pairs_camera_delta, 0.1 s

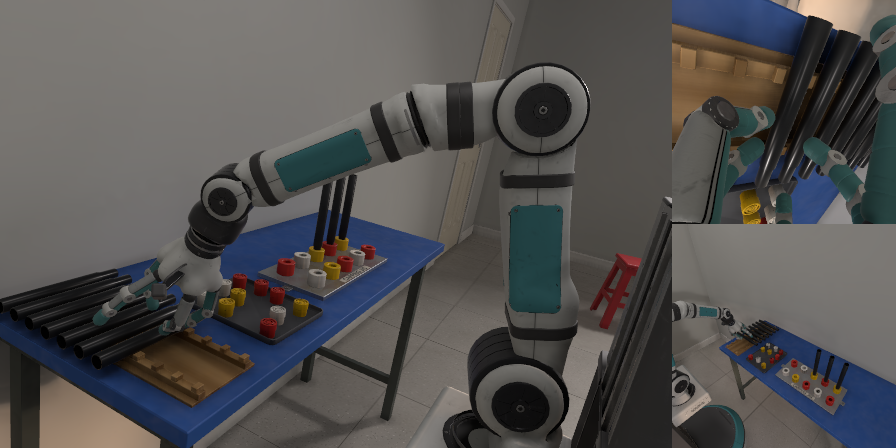R -275 145 790, -52 75 41, -31 -61 73, 75, tips 0 -27 147, 97 -32 140, 16 21 147, -50 68 147, -25 -8 147. Base. Camera 475, 17 -95 -26

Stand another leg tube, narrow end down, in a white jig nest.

position x=-9 y=+13 z=+6 rotation rx=+0.6 ry=+0.1 rz=+0.1 grip=+1 thumb thumb_x=+0 thumb_y=+0 thumb_z=+0 index index_x=+0 index_y=+0 index_z=+0 middle middle_x=+0 middle_y=+0 middle_z=+0 ring ring_x=+0 ring_y=+0 ring_z=+0 little little_x=+0 little_y=+0 little_z=+0 | base forward=+0 left=+0 turn_left=+0.0
